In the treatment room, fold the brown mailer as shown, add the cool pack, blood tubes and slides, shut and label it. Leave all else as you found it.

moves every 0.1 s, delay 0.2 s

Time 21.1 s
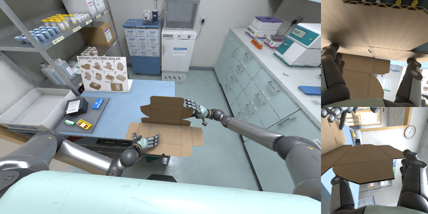C552 R537636348402482502518402499126t500424645i523574647m500574647r477574647e618597275 L477673321523564573403510522126t500589637i523414640m500417641r477417641e389604284 E505552

R496510468499498498500 Li500502501
R496514471499498499500t500501500e505496495 Lt500495503
R497516476t500499499e502500497 Lt500492505i500504502m500502501r500502501
R498514482t500497499e500503496 Lt500490505m500503501r500503501
R499509489t500496498e500503497 Lt500491505
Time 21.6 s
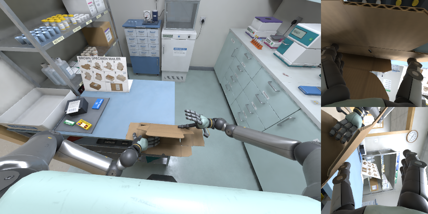C552 R534640329401486499514401500126t500429647i523574647m500574647r477574647e626592268 L477673321524564573403511522126t500589637i523415640m500416641r477416641e389604284 E505552

R499502498t500494498e499501500 Lt500492504m500501500r500501500
R500491513t500492497 Lt500492505
R502481528499500500500t500491496 Lt500489506i500506503m500501501r500501501
R504481539500501501500t500492496 Lt500488506m500502501r500502501
R505488543500502502500t500494497
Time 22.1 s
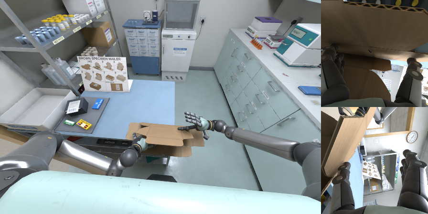C552 R535640330401485499515401500126t500428646i523574647m500574647r477574647e625593268 L477673321524564573403510523126t500589637i523414639m500419642r477419642e389604284 E505552

R504497544499503503500 L500509498499500500500t500490505i500505503m500500501r500500501
R504506544499503502500 Lt500492505m500499500r500499500
R501515540500505498500t500499500 Lt500491505
R499519534500506495500t500502501 Lt500492504
R499513520500504496500t500503502 Lt500493504i500504503m500499499r500499499
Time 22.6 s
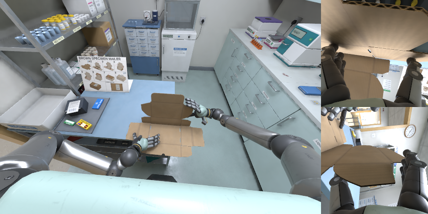C552 R537638353402483503517402500126t500421643i523574647m500574647r477574647e615598277 L477673321523564573403510522126t500588637i523414639m500419643r477419643e389604284 E505552

R499505507500502498500 Lt500495503i500504502m500498499r500498499
Rt500502501 Li500503502
Lt500496503m500498499r500498499
Rt500501500 Lt500496502
Li500502501
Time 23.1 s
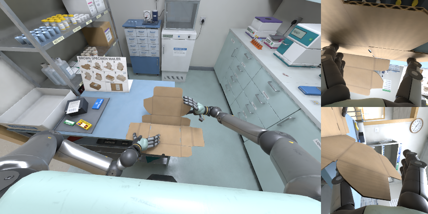C552 R537643360401487508513401499126t500423645i523574647m500574647r477574647e609600282 L478673321524564573403510523126t500589637i523414640m500418642r477418642e389604284 E505552

R500500500 Lm500499499r500499499
Lt500496502
R500500500 Lt500495503
Lt500492505i500504503m500502501r500502501
Lt500488506i500506503m500504502r500504502
Lt500484508i500508504m500506503r500506503
R503504495504500495500 Lt500487507i500507504m500504502r500504502
R510510487512500487500 Lt500489506i500507504m500501501r500501501
R516514481517499481500 Lt500490505i500506503
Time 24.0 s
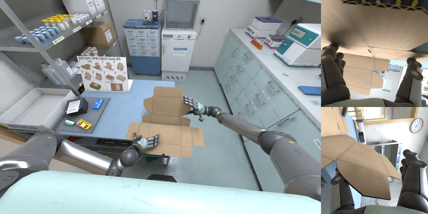C552 R537643360401487508513401499126t500424645i523574647m500574647r477574647e609600282 L477673321523564573403510522126t500588637i523414639m500420642r477420642e389604284 E505552

R517518479518497480500 Lt500493504i500506503m500498499r500498499
R512519477519495479500 Lt500494503i500505502m500497498r500497498
R504520475518493479500 Lt500495503i500504502
R499519474516492479500 Lt500495503i500503502m500497499r500497499
R497518472514491479500 Lt500494503i500504502
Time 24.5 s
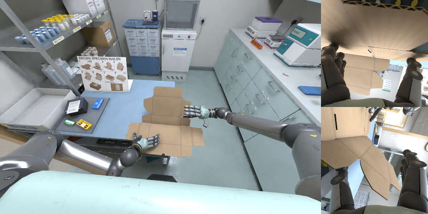C552 R543652350402517505483406470126t500424645i523574647m500574647r477574647e620583282 L477673321524564573403510522126t500588637i523414639m500420642r477420642e389604284 E505552

R498509473509492483500e507468503 Lt500492505i500505503m500501501r500501501
R499496475503496488500e514476490 Lt500492504i500504502m500501500r500501500
R496488476498500491500e516481485 Lt500493504
R490485478497502493500e513485486 Lt500494503i500503502
R484486480497503494500e511493486
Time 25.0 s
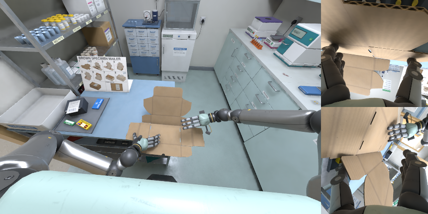C552 R543658336412547500460424448126t500424645i523574647m500574647r477574647e626565283 L478673321524564573403510522126t500589637i523414639m500418642r477418642e389604284 E505552

R479488482497504496500t500501501e510502485 Lt500491505i500505503m500501501r500501501
R475492485496505498500t500502501e505508491 Lt500488507i500507504m500503502r500503502
R472494491496506499500 Lt500486507i500508504m500504502r500504502
R470497498497507499500t500503501 Lt500487507i500507504m500503501r500503501
R469501503497507499500t500503501 Lt500490505i500506503m500500499r500500499
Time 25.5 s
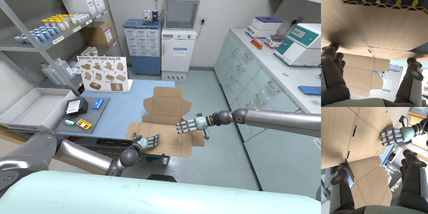C552 R536652327416555503450426454126t500422644i523574647m500574647r477574647e632562276 L478673321524564573403510522126t500589637i523414639m500418642r477418642e389604284 E505552

R470505509497509500500 Lt500492504i500505503m500498499r500498499
R472508514497511500500 Lt500494503i500504502m500496498r500496498
R476511519497513500500
R480513524498514500500e484514515 Lt500492505i500505503m500499500r500499500
R487511520499511500500 Lt500490506i500506504m500501501r500501501
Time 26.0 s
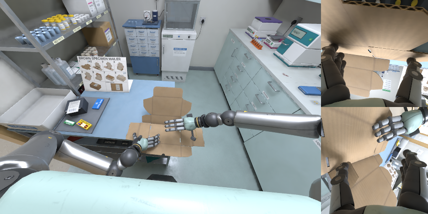C552 R519654329419557513442425469126t500425645i523574647m500574647r477574647e627568281 L477673321523564573403510522126t500588637i523414639m500420642r477420642e390604284 E505552

R495505510 Lt500487507i500507504m500503502r500503502
R499501502500502500500 Lt500489506i500506503m500502501r500502501
R500500500 Lt500492505i500505503m500500499r500500499
Rt500499500 Lt500493503i500505502m500498499r500498499
Lt500495503i500504502
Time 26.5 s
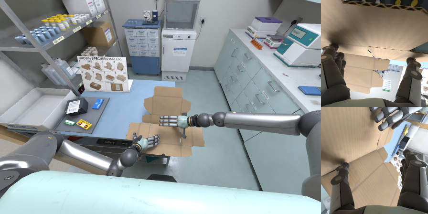C552 R513658337422558524438424480126t500426646i523574647m500574647r477574647e622573285 L478673321523564573403510522126t500588638i523414639m500420643r477420643e390604284 E505552

R504496493501496500500t500498499 Lm500497499r500497499
R512489481502489500500 Lt500496502i500503502
R520486476503485501500
R525488478503485501500
R526491483502488501500 Lt500496502m500499499r500499499
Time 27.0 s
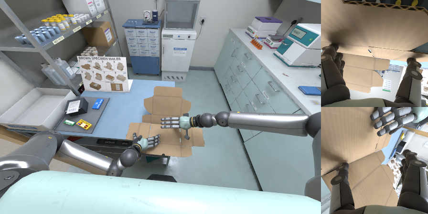C552 R515656333420557519440424474126t500425645i523574647m500574647r477574647e625570283 L478673321524564573403510522126t500588637i523414639m500417641r477417641e390604284 E505552

R524495489502492500500 Lt500494504i500503502m500501500r500501500
R523499494502494500500 Lt500491505i500505503m500502501r500502501
R522501498502494501500e504493496 Lt500488506i500506503m500503502r500503502
R517502500 Lt500489506
R508501501501498500500 Lt500491505
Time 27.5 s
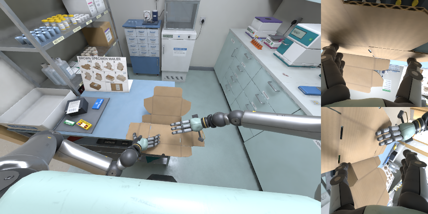C552 R528652325417556506447426460126t500424645i523574647m500574647r477574647e631564276 L478673321524564573403510523126t500589637i523414640m500418641r477418641e389604284 E505552

Lt500492505i500505503m500500499r500500499
Lt500493504m500499499r500499499
R499500499 Lt500494503i500504502m500498498r500498498
Lt500495503i500503502m500497499r500497499
R500500497499502501500 L499507498
R504498487496510505500 L499496498t500496502i500502501m500498499r500498499
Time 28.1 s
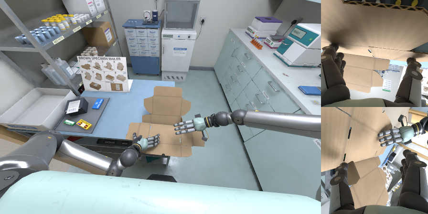C552 R533652325417555504449426456126t500424645i523574647m500574647r477574647e632563275 L478673321524564573403510522126t500588637i523414639m500419642r477419642e389604284 E505552

R507496476493518508500 L500484498t500499500i500501500m500497498r500497498e494498496
R507495475493516508500 L500480501497501498500t500502499i500499499m500496498r500496498e483485495
R505496482495510507500 L499486502493502496500t500503498e474471497
R503498488497507505500 L496492505491502496500m500498499r500498499
R503499491497507504500 L495494506490502496500
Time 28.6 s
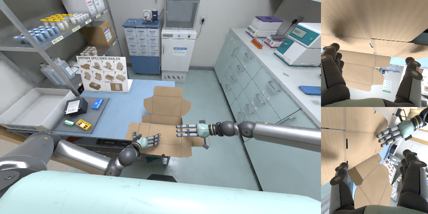C552 R535651317414548516449418473126t500424645i523574647m500574647r477574647e638565262 L477668320525566571403512523126t500586638i523415640m500415640r477415640e386602282 E505552

R504499490497507505500 L494494505490502496500
R505498488497507505500 L494494504490502496500
R505498484496508506500 L494493505488503496500
R504499481496509507500 L493492507485503495500
R504500480496510508500 L492492509483503494500
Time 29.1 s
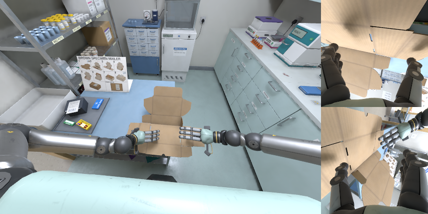C552 R538650312412541525454412485126t500424645i523574647m500574647r477574647e641566253 L476665323532575558405523523126t500588637i523414639m500413639r477413639e375585281 E505552

R504500478496511508500 L492492510482503495500
R500502470497514509500 L495495514481502501500
R496503461498517510500 L498500520481499509500
R496505456498518511500 L504509521486496519500e552494559
R497506457499517512500 L509517520493495526500
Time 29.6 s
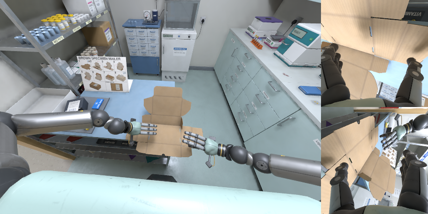C552 R539650301414531540466406500126t500424645i523574647m500574647r477574647e644569243 L474661329541586532409536520126t500588637i523413639m500413639r477413639e374574287 E505552

R495513463500514512500e489538494 L509521516498496523500
R491523472500510510500e483547496 L506523509500497515500
R485531485500506506500 L502523502501499507500
R482534498 L500521499
R482526512 L498514499
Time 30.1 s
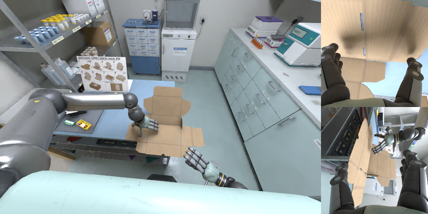C552 R536656281423515561487401509126t500424645i523574647m500574647r477574647e638585237 L475671337507598521401505509126t500588637i523413639m500413639r477413639e400575310 E505552

R484514522 L499506499
R486505527 L499506499500500501500
R487501528
R491499518 L499505499i500503502
R496498507
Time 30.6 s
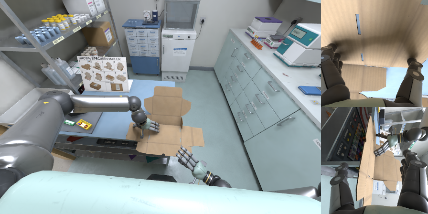C552 R528667289424514563490401509126t500424645i523574647m500574647r477574647e631599244 L476675338506597522400504509126t500589636i523411637m500413639r477413639e403578312 E505552

Lt500499501i500504502
Li500504503
hold
Li500505503
R499497499 L499506499
R499490499e503495502 L499509499
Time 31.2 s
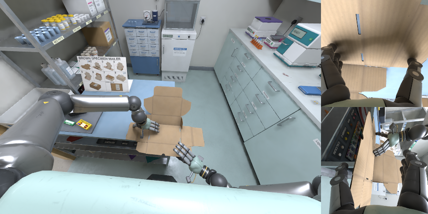C552 R526667293424514563489401509126t500424645i523574647m500574647r477574647e630600246 L476675338506598521400504509126t500589636i523411638m500413639r477413639e403578312 E505552

R499485498e505491502 L499510499
R499482499500500499500 L498510499500500501500t500498502i500506504
R498481500498500498500 Lt500497502
R497476504497499496500t500501501
R495472509496494494500
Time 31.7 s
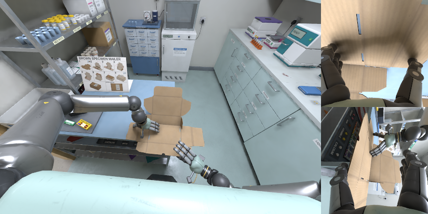C552 R526661293424515563488401510126t500423644i523574647m500574647r477574647e632596246 L476676338506598521401504509126t500590636i523412638m500413639r477413639e403578312 E505552

R494471515495486493500t500503502 Li500507504
R494473520496479492500t500506503
R495477524497476492500t500507503 Lt500496503
R495482528497476492500t500508503 Li500508504
R496488530498478493500t500507503e496481532
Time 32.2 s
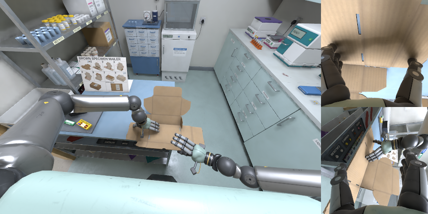C552 R523648299415530543474404513126t500421643i523574647m500574647r477574647e639580248 L476676339506598521400504508126t500590636i523412638m500413639r477413639e403578312 E505552

R497494532498483493500t500506502 Lt500495503
R497502533499491493500t500505502 Li500508505
R497507531499497493500 Li500509505
R497510525500499494500 Lt500495503
R498509519501500496500t500502501
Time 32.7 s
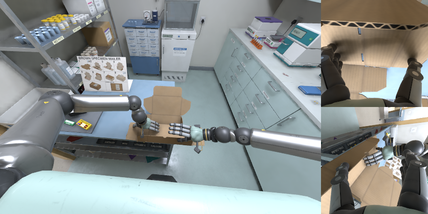C552 R522645311411541517460409509126t500426645i523574647m500574647r477574647e638570261 L476675338505598521400504508126t500590636i523411637m500413639r477413639e403578312 E505552

R498505511 Lt500494503i500510506
R499499501501500500500t500499500
R501492487502500503500 Li500511506
R501488477502501506500t500498499
R502491471502502507500t500497499 Lt500493504
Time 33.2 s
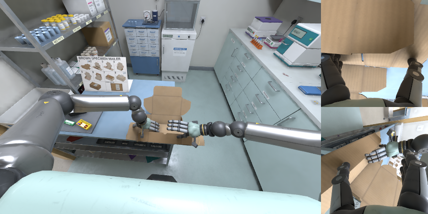C552 R521647317413546516455411509126t500428646i523574647m500574647r477574647e635571267 L476675338506598521400504508126t500590636i523411638m500413639r477413639e403578312 E505552

R501496471502504507500 Li500512506
R501501476502509506500t500497499
R501504481502513505500t500498499e504507481 Lt500492505
R501507482502515505500 Li500513507
R501507486501513504500
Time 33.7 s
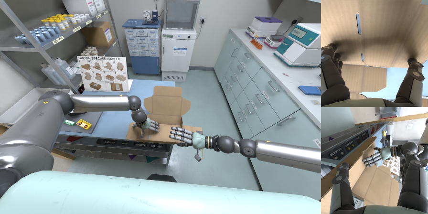C552 R522644304410535527466406510126t500425645i523574647m500574647r477574647e640572254 L476675338506598521400504508126t500590636i523412638m500413639r477413639e403578312 E505552

R501505492500508502500
Li500514507
Lt500491506
hold
hold
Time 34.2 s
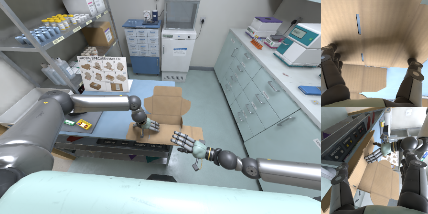C552 R523647299414531541472405514126t500424645i523574647m500574647r477574647e640576249 L476675338506598521400504508126t500590636i523412638m500413639r477413639e403578312 E505552

R511508497499489495500 Lt500491505i500515507
R525516495498479491500 Lt500491505
R533521499498480493500
R532520505498486495500
R524510513498492495500 Li500516508
R513498521498497494500
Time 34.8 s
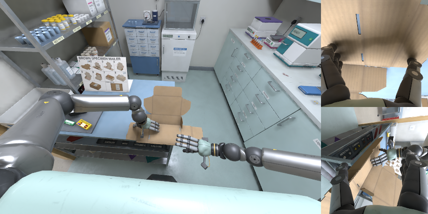C552 R532652298410538522462408508126t500424645i523574647m500574647r477574647e642571249 L476675338505598521400504508126t500589637i523412638m500413639r477413639e403578312 E505552

R501492525498499492500e498491514 Lt500491505i500517508
R492489526499499491500e495492521
R485489525499496492500t500501500
R480490522499494493500 Lt500490505
R475493518500492495500 Li500518508
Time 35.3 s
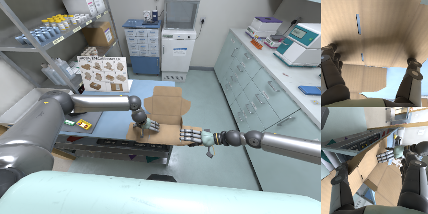C552 R538653307413548514452412508126t500424645i523574647m500574647r477574647e641567255 L476675338505598521400504508126t500589637i523412638m500413639r477413639e403578312 E505552

R473495513500490498500
R471499506500489499500t500502501 Lt500490505
R470503501500489500500 Li500518508
R471507495500490500500
R473511489500490500500t500502501e482505524 Lt500489506i500519509
